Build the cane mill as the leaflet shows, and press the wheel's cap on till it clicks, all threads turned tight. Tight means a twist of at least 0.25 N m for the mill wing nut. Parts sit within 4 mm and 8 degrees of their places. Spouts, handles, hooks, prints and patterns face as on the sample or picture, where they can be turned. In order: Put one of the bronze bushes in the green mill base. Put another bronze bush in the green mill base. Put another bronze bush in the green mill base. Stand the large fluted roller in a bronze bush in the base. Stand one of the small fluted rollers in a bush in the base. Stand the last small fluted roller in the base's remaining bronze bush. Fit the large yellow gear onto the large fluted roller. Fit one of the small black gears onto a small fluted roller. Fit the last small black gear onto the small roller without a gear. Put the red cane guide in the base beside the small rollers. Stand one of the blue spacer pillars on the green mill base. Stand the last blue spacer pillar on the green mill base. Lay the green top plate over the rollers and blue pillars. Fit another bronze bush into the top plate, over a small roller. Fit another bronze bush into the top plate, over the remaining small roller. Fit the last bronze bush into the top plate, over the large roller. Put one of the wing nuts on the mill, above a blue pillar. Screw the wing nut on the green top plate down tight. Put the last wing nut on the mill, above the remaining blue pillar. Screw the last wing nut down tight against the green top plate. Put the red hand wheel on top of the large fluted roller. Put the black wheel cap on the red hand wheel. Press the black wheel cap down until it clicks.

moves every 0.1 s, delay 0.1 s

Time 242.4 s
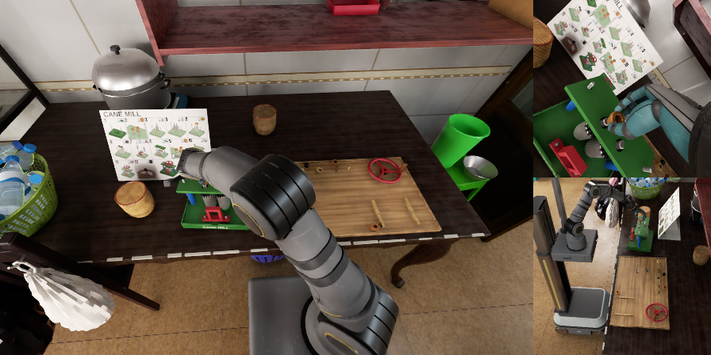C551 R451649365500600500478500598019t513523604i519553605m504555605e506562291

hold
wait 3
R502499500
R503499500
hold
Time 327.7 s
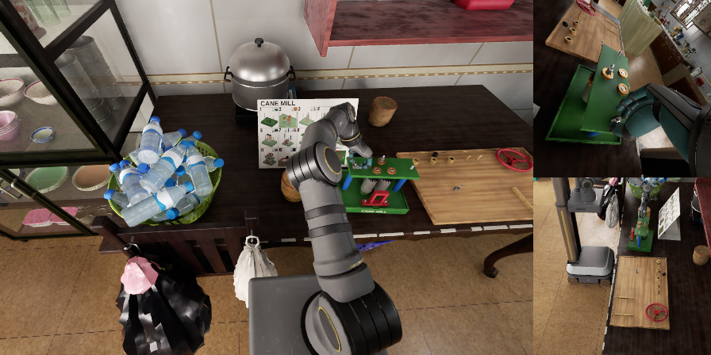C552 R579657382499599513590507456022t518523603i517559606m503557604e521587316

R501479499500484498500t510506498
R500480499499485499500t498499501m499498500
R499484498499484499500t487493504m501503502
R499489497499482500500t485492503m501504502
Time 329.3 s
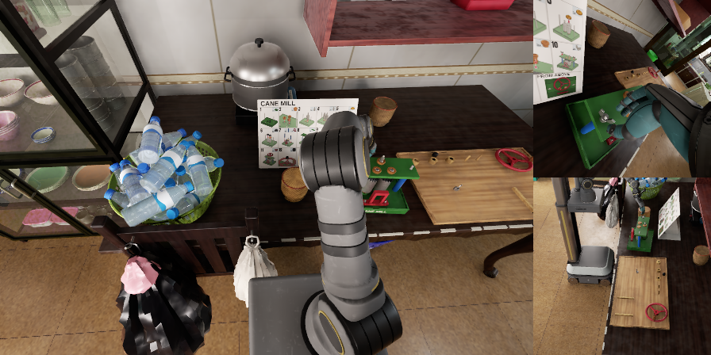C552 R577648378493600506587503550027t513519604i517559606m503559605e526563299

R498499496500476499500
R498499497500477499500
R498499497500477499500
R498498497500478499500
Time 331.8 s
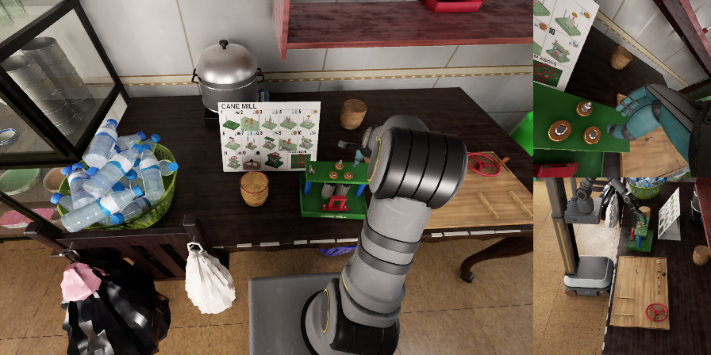C552 R579646382494600502549502587027t513519604i517559606m503559605e547555297

B505425502
B505425502
B505426501
B504428501
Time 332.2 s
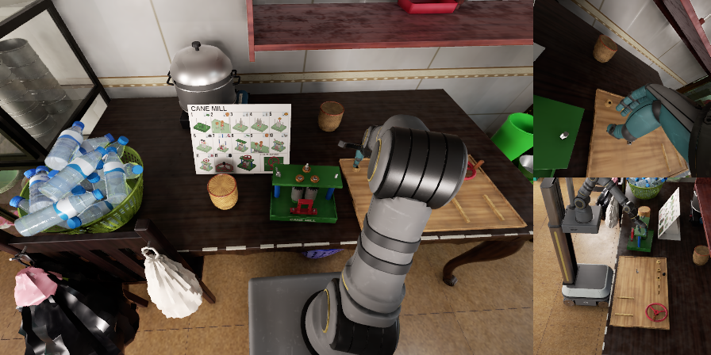C553 R585647376494600502548502588027t513519604i517559606m503559605e558556291

B504430501
B504433502
B504437502
B503443501
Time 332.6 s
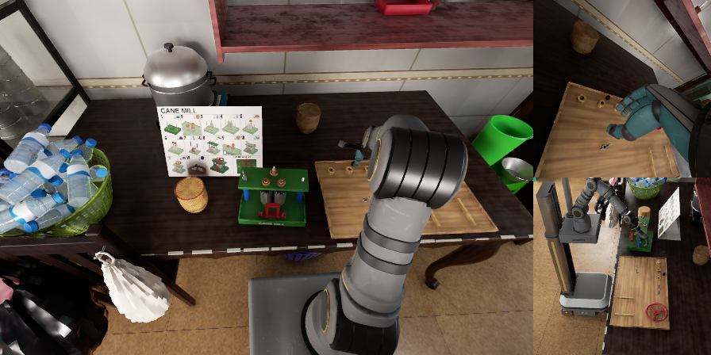C552 R585642381494600502548502588027t513519604i517559606m503559605e556551297

B503449501
B503455501
B503462501
B502470500
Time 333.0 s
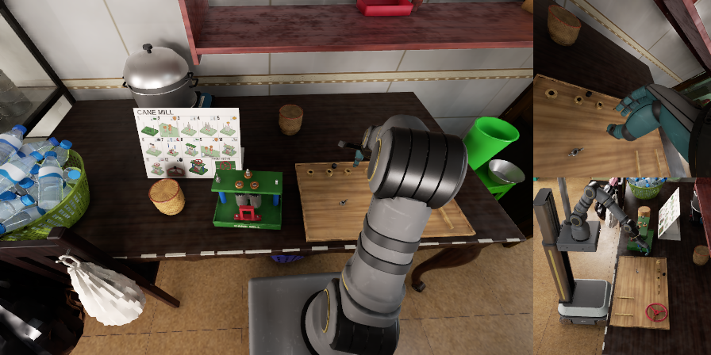C552 R579643384494600502548502588027t513519604i517559606m503559605e548552299

B501478500
B500486500
hold
hold
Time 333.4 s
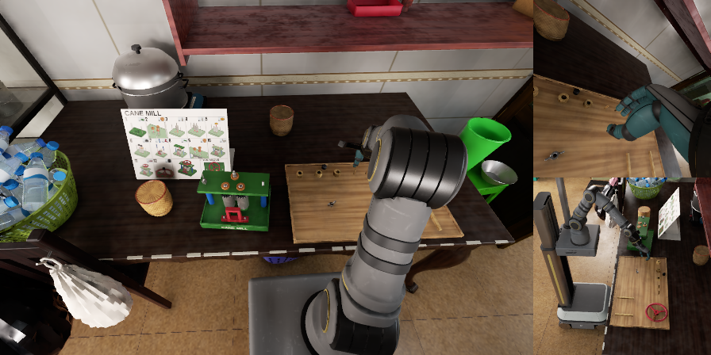C552 R579643381494600502548502588027t513519604i517559606m503559605e547551296

hold
hold
hold
R500503499500498500500
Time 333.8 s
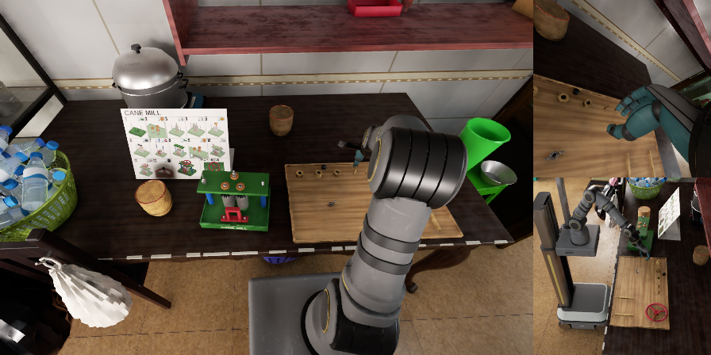C552 R579643381494600502548502588027t513519604i517559606m503559605e548551296

R498508497500495500500
R496516494500490499500
R494523492500485499500
R493528490500481499500
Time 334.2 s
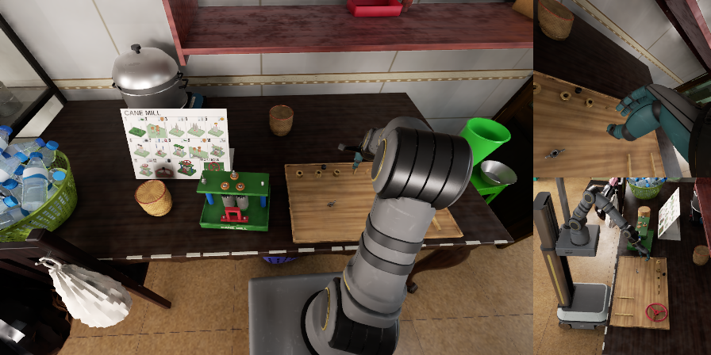C552 R578645380494600501544502590027t513519604i517559606m503559605e549551296

R492531489500479499500
R491532488500478499500
R490532489501477499500
R489532489501477499500
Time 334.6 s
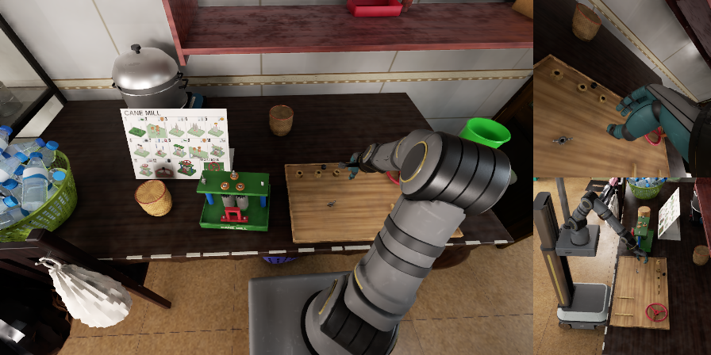C552 R575655376496600500522501598027t513519604i517559606m503559605e561554295

R489532490501477499500
R488532491501478499500
R487532491501478500500
R487532491501478500500
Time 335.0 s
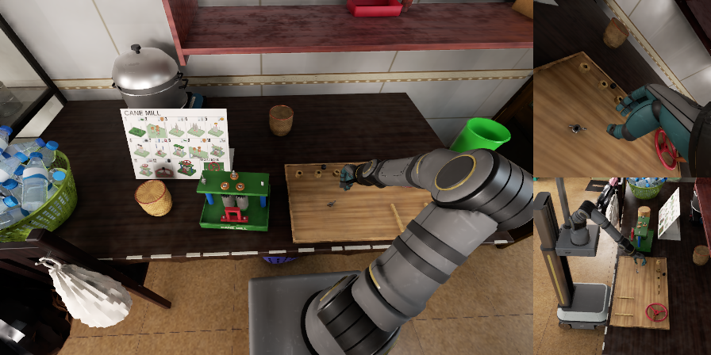C552 R572666373497600499496501600027t513519604i517559606m503559605e575561294

R487531491501478500500
R489530491501481499500
R491528493501484499500
R493523495501490500500
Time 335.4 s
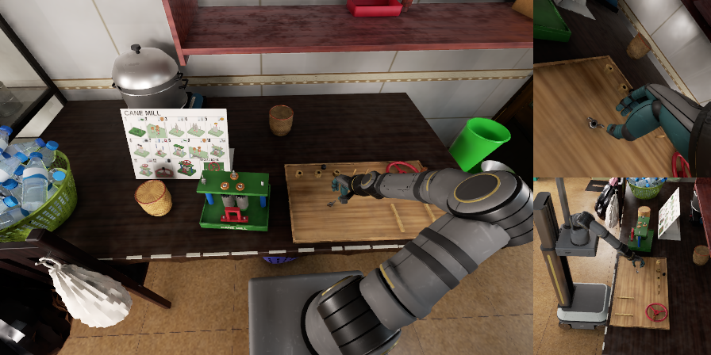C552 R568676370498600500471499596027t513519604i517559606m503559605e587572293

R496517497501494500500
hold
hold
hold
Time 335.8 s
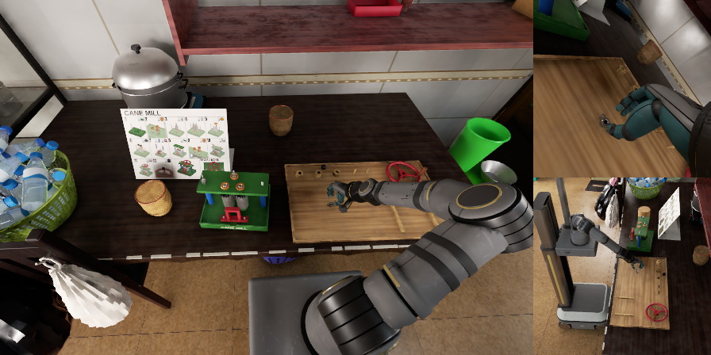C552 R566683368498600501462498593027t513519604i517559606m503559605e591578294

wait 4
R500503501499499500500
R499506502499498499500
R498511502499497499500
R498514502499497499500
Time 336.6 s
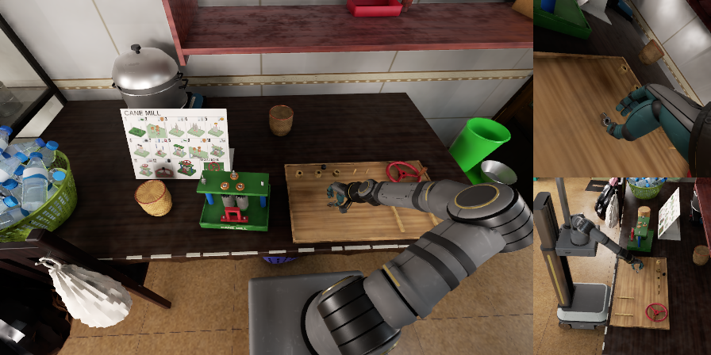C552 R566684369499600500461499592027t513519604i517559606m503559605e591579294

R499517502
R500517501
R500515501
R500511500
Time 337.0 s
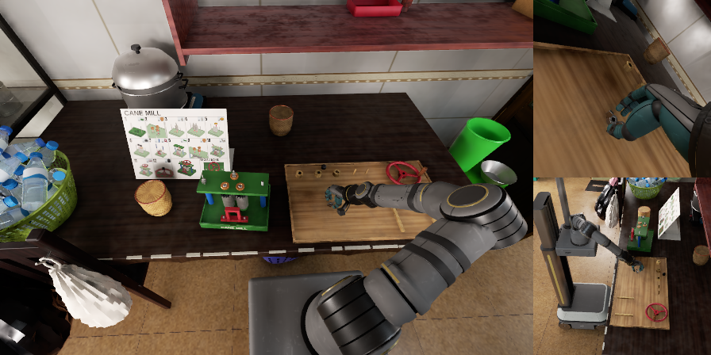C552 R565690369500600500459500591027t513519604i517559606m503559605e591583297

hold
hold
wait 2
Rt500505501i500494500m500495500
hold
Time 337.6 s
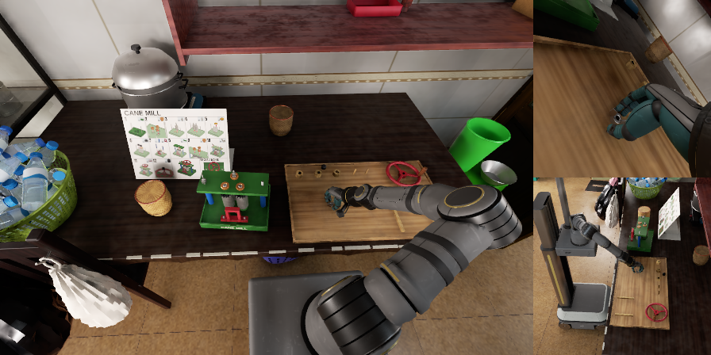C552 R565692369500600500459500591027t513519604i517559606m503559605e592585298

Rt500505500i500493500m500495500
Rt500506500i500493500m500494500
Rt499506500i500493500m500495500
Ri500493500m500494500
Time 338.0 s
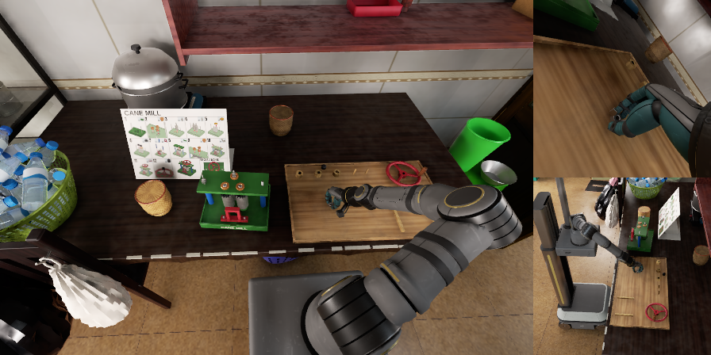C552 R565692369500600500459500591016t513525605i517552606m503553606e592585298

Rt500500499i500498499m500494499
Rt501507498i500495498m500498499
Rt502516495i500491496m500497498
Rt502524491i499487495m500496497
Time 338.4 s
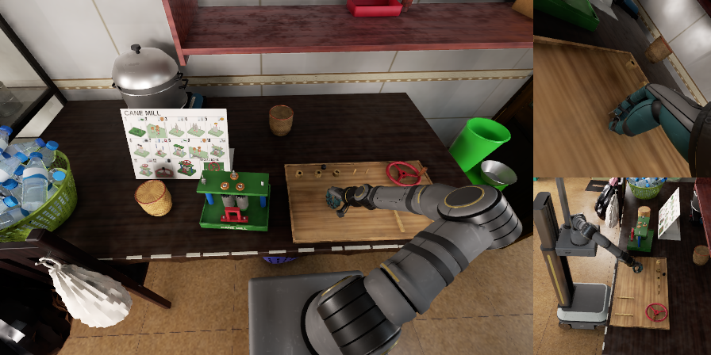C552 R565692369500600500459500591011t513525605i518548606m503549606e592585298

Ri499486494m501494497
Rm501492496
Ri499485494
hold
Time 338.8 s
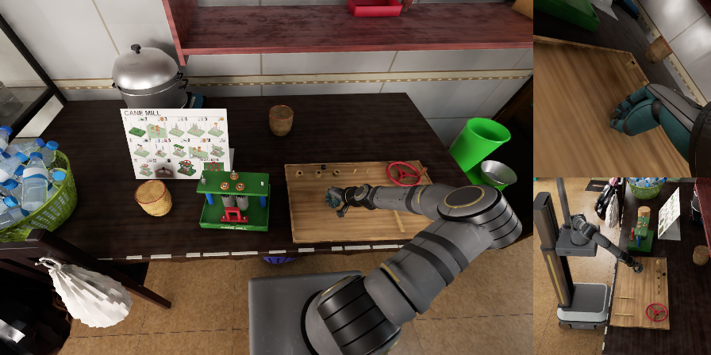C552 R565692369500600500459500591008t513529604i518548606m504550606e592585298

Rt503520492
hold
hold
R500497501
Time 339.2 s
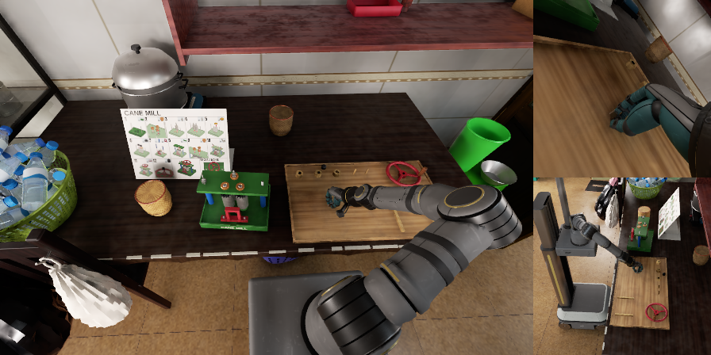C552 R565692369500600500459500591008t513528604i518548606m504550605e592585298

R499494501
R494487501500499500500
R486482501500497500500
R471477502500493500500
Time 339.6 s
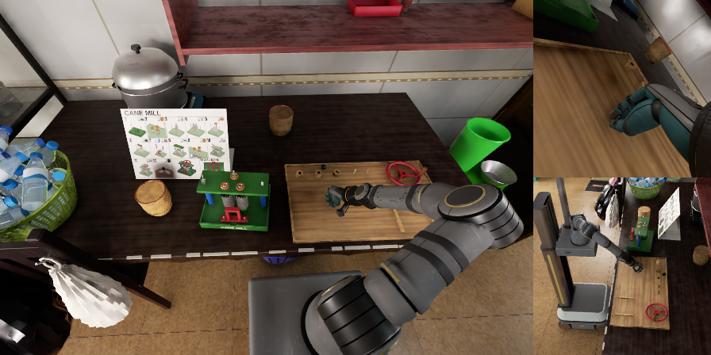C552 R565690369500600500459500591008t513528604i518548606m504550605e591584297

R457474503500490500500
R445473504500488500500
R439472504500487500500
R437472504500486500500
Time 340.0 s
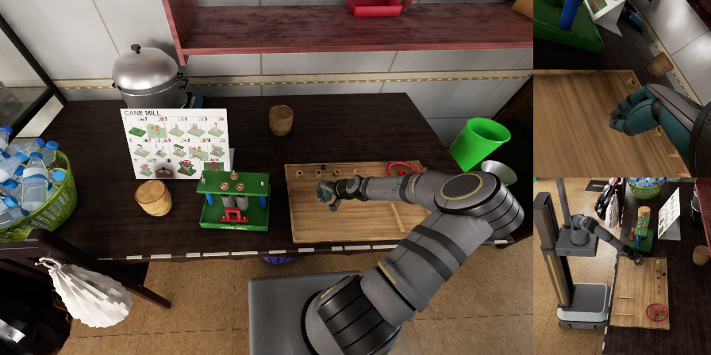C552 R553682370500600500450500587008t513528604i518548606m504550605e586577300

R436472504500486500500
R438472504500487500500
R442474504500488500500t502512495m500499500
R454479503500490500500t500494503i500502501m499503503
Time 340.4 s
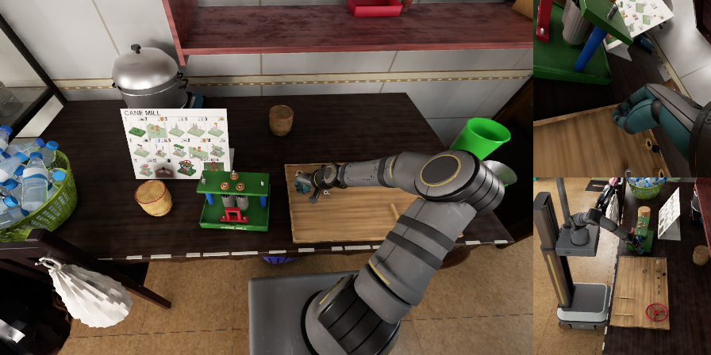C552 R530672371500600500436500577000t513537602i518543604m504543602e573568305

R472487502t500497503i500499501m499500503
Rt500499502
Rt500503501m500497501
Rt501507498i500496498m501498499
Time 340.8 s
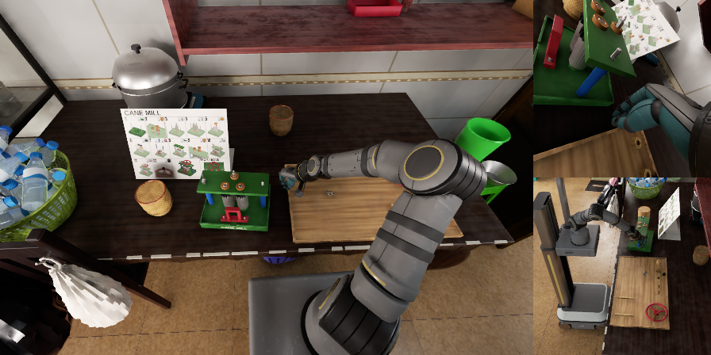C552 R520668372500600500431500572000t512534605i518543605m503544605e569567306

Rt502513495i499491497m501496498
Rt502510496i500496498m500496497
Rt501495501i500511502m501492490
Rt500476503i499530502m501489475
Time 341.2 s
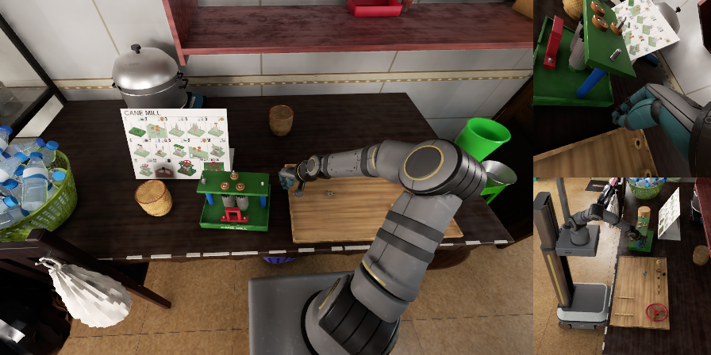C552 R520668372500600500431500572000t512537604i518543606m504542605e569567306

Rt498458501i498538501m503493464
Rt498465500i496532498m502501468
Rt501473497i496522496m500504483
Rt502485497
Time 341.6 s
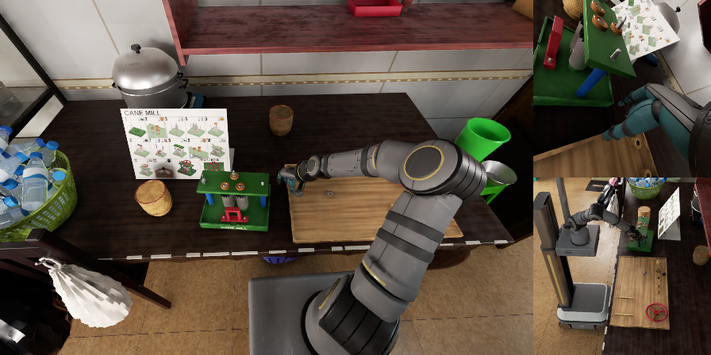C552 R520668372500600500431500572039t511504607i516578607m506533570e569567306

Rm499501497
hold
R500500500499499501500t500507501i499494501
R499501500498498502500t499513501i499488501
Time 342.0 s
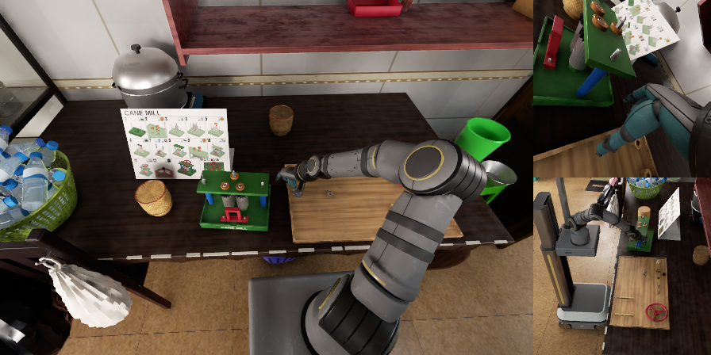C552 R520668372500600500431500572059t513490603i513587605m505536562e570567306

R499504500495496505500t499515501i499488500
R498507499491494508500t500512500
R498510499488492512500t500505500i500494499
R497511499486490513500t500505500
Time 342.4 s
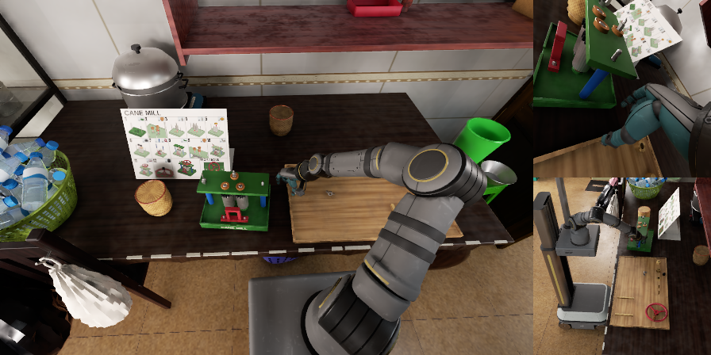C552 R520669371495600493427501569037t513506605i512574605m505536562e576574308

R496511499485489514500t501509499i501491500
R496511498484489513500t500500499i500498500
R496510498485490512500t500504500i500494500
R497508498488492509500t500498500i500502500
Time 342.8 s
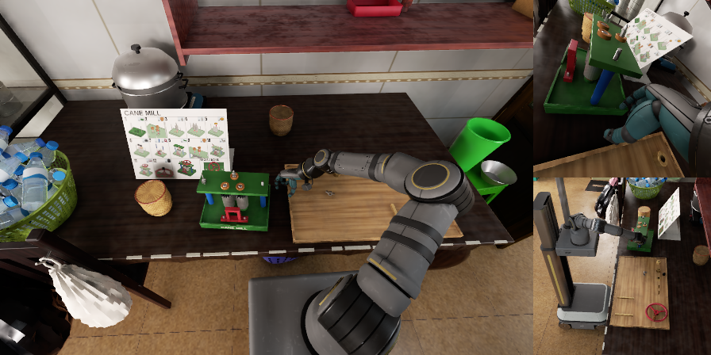C552 R518673370482595474419500559028t513511604i513567605m505536562e581589312

R497505499492495506500i500502500
hold
R500501500t500499500
hold
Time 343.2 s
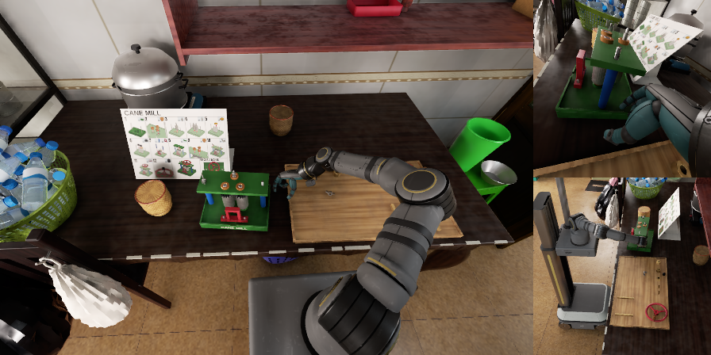C552 R517674369477591465416500554030t513510604i513569605m505536562e581593314

hold
B501498500
B502490500
B505479500
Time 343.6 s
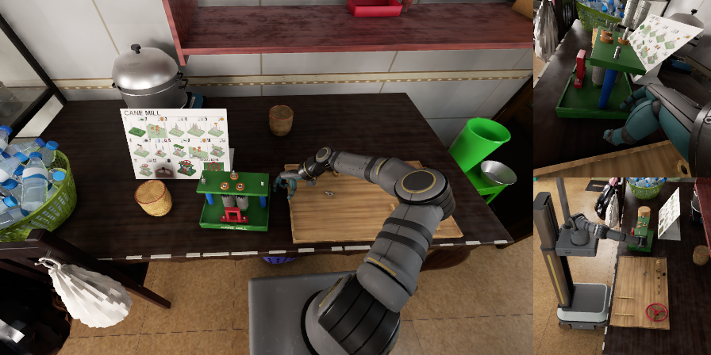C552 R517674370477591465416500554030t513510604i513569605m505536562e581593314

B508467500
B510456500
B512447500
B514440500
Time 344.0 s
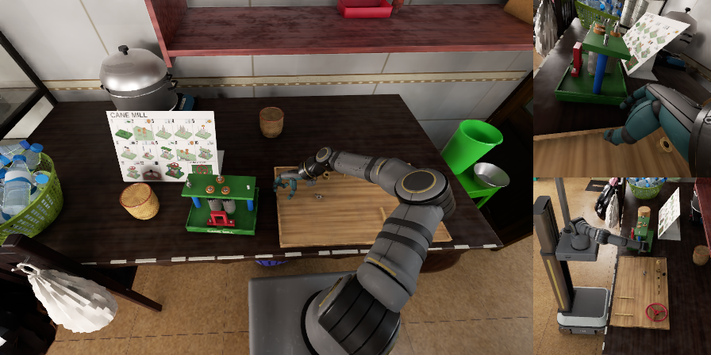C552 R520677370477591465416500555030t513510604i513569605m505536562e581596313

B515436500
B515433501
B515434501
B515436500
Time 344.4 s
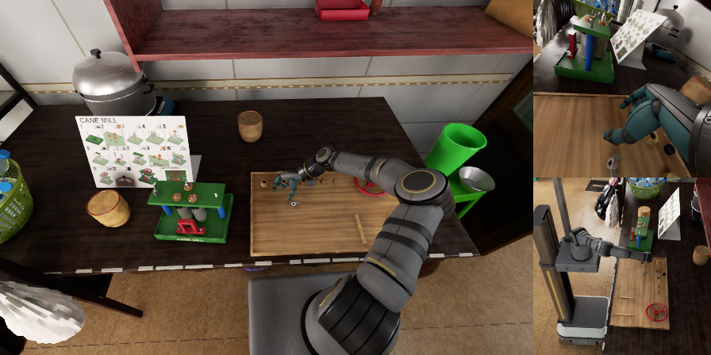C552 R520676369477591465417500555030t513510604i513569605m505536562e580595311

B514442500
B512449500
B510458500
B507468500
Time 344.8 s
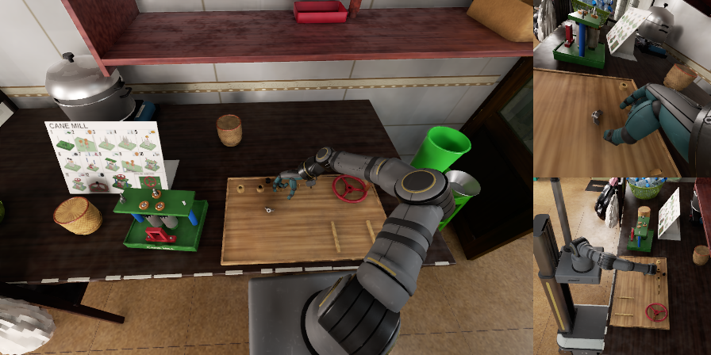C552 R517678371477591465416500554030t513510604i513569605m505536562e579597314

B504480500
hold
hold
hold
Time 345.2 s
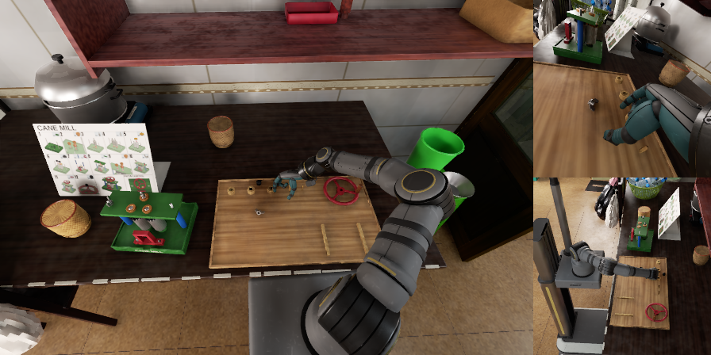C552 R511674373477591464416500554030t513510604i513569605m505536562e574593317

hold
hold
R498501499499499501500
R495503499497498502500
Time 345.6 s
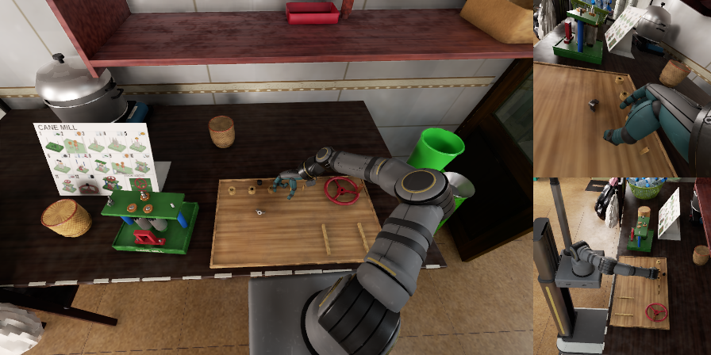C552 R511674373477591464416500554030t513510604i513569605m505536562e575593318

R491507497493496504500
R487511496489494506500
R483514495486492508500
R479516494485491509500
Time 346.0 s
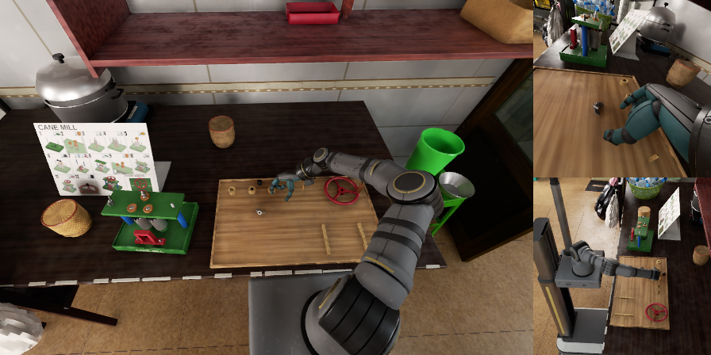C552 R508677372475586456413500550030t513510604i513569605m505536562e574597320

R475517493484490509500
R472518492484490508500
R472518492485491507500
R475517493487493505500
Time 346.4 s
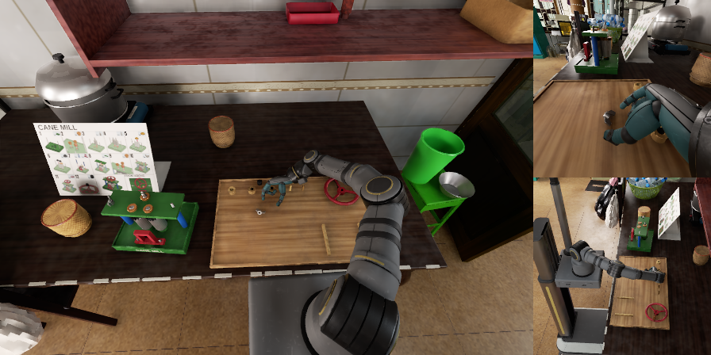C552 R499683369473572436408500539030t513510604i513569605m505536562e562613327

R482514494490495504500
R488510496493496503500
hold
R498502499
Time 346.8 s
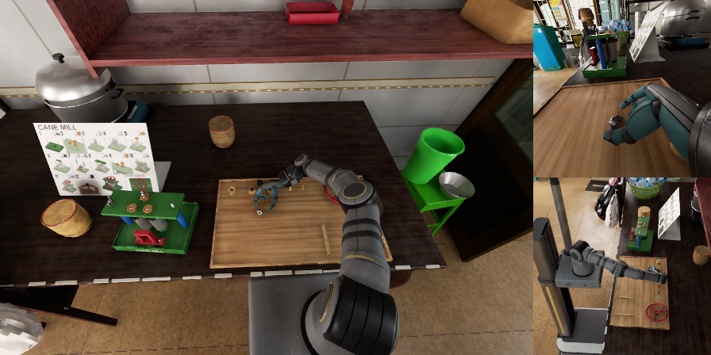C552 R494686367474565428406500534030t513510604i513569605m505536562e555619329

hold
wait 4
R500500500
R499501500
R498502499
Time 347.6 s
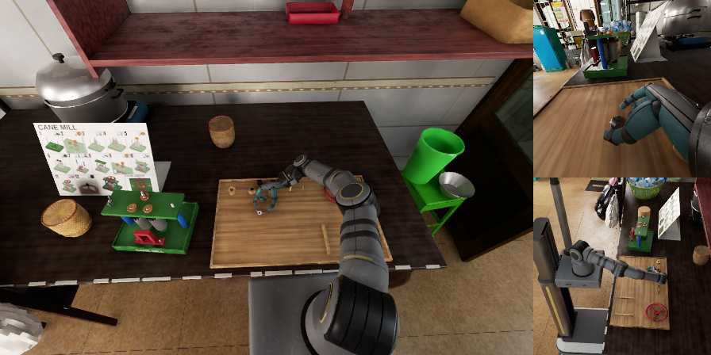C552 R494687367474564428406500534030t513510604i513569605m505536562e553620329

R498504499500501500500
R498504499
R498505498
R497505498
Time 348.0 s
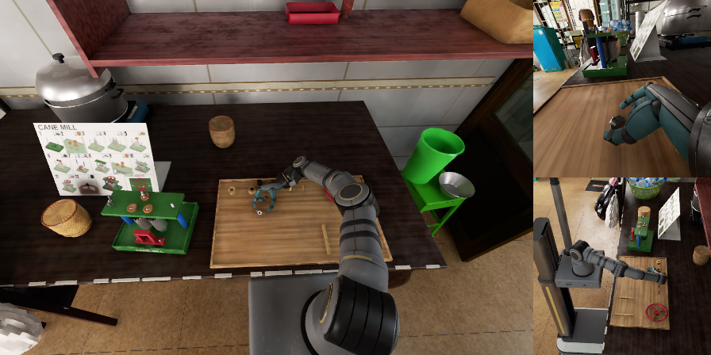C552 R493688366473564428406500534030t513510604i513569605m505536562e553621329

R497506498500500499500
R498505499
R499505500
R499505500
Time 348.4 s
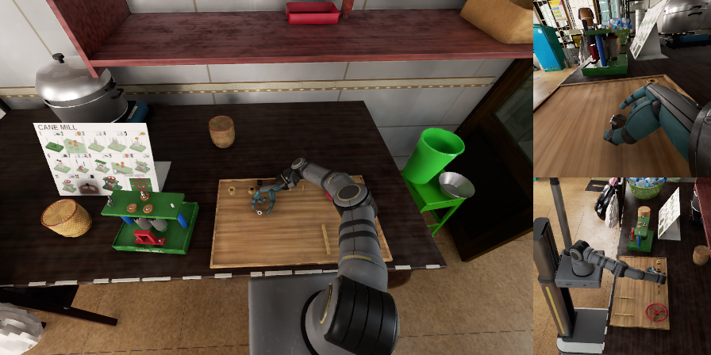C552 R492690366474564428406500534030t513510604i513569605m505536562e553622329

R500505500
R500505499
R500505500
R500505500
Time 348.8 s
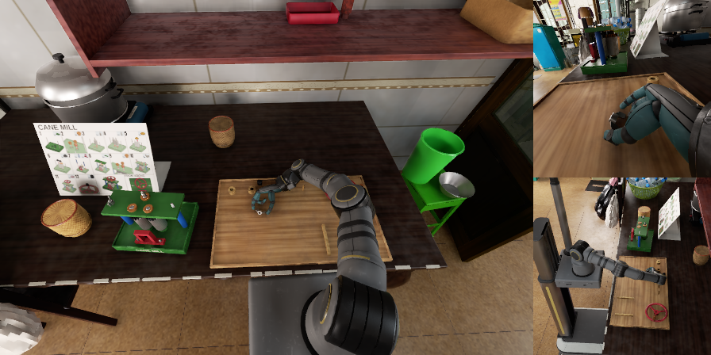C552 R492692366474564428406501534030t513510604i513569605m505536562e552623329

R500504500
hold
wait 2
Rt500506500i500495500
hold
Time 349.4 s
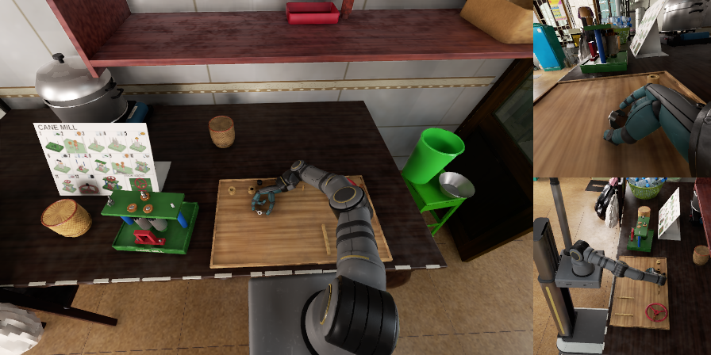C552 R492693366474565428406500534030t513510604i513569605m505536562e551624329

hold
Rt499504500i499495500
Rt499504500i499495500
hold
Rt500504500i500495500
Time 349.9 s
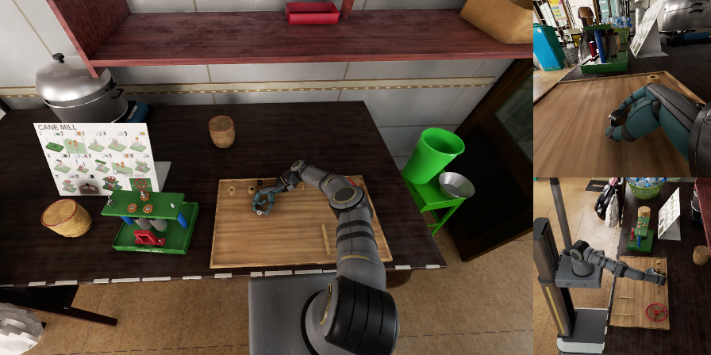C552 R492693366474564428406500534021t513516604i513564606m505536562e551624329

R501501500t500502500
Rt500506499i501492499m500501499
Rt500509498i501488497m500500497
Rt500510498
Rt500512498i501488498m500500497
Rt500511498m500500497
hold
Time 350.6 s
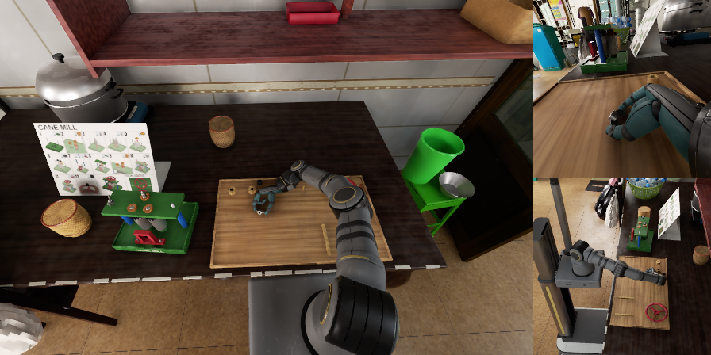C552 R492693366474564428406500534019t514517604i513562605m505536559e551624329

Rt500511498m500500497
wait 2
R500499499m500500498
R500498499
R500495500
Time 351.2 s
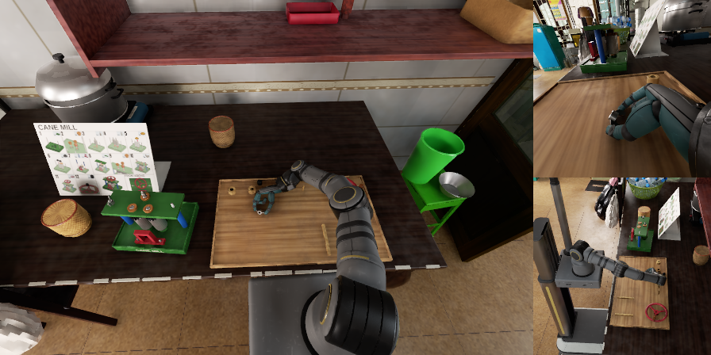C552 R492693366474565428406500535019t513517604i513562606m505536555e551624329

R500492500501501500500t500508498i500492498m500501499
R500490500504503499500t500505499i500495499
R501491499507505497500m500501501
R501493499511508495500
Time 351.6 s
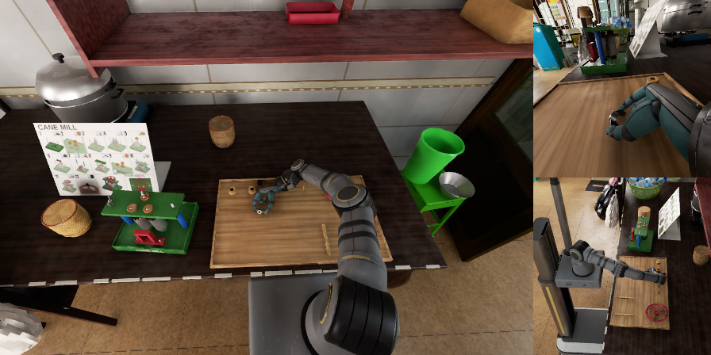C552 R492691366473565429407500535020t513517604i513562605m505537553e553622329

R501494498515510493500m500500502
R500495498517511492500
R500496497518512491500
R500497497518512490500
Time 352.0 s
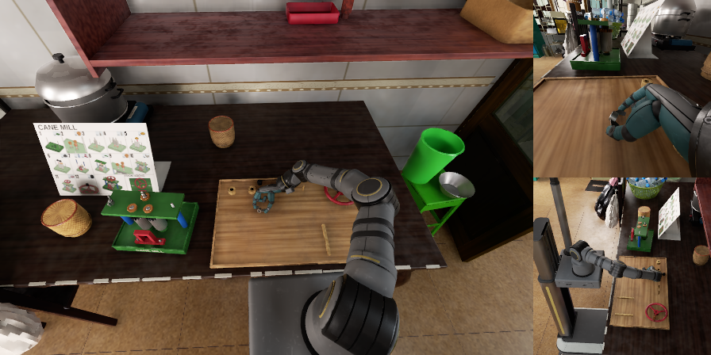C552 R492689366472579445411501546020t513517604i513562605m505537555e565609326

R500497496517512489500
R499496497517512489500
R499496497516512488500
R499497497516512488500
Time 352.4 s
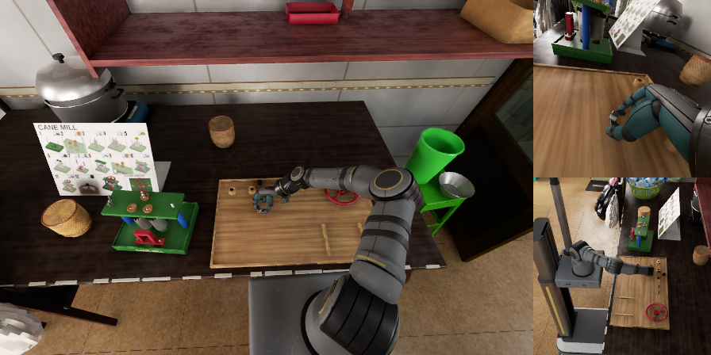C552 R491689366476590463418501557020t513517604i513562605m505537555e567599324

R499497497516512487500m500500501
R498498497515512486500
R498498498515512486500
R498498498514512485500t501507499i501493499
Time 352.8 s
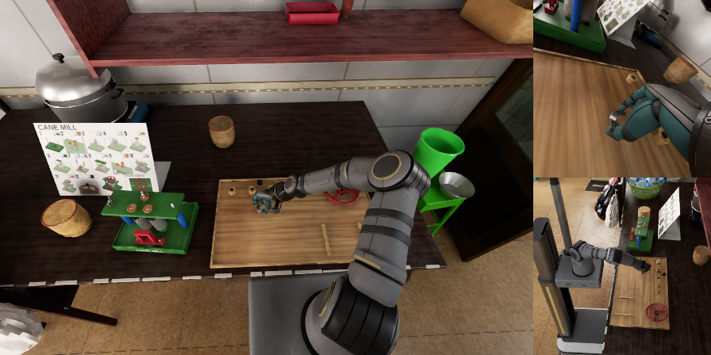C552 R491689365486598483427501568020t513517604i513562605m505537556e560585324

R498498499514512485500t501506499i501494499
R498497499514512484500
R498498500513512484500t500507499i500493499m500500499
R498499500513512483500t500509499i500492499
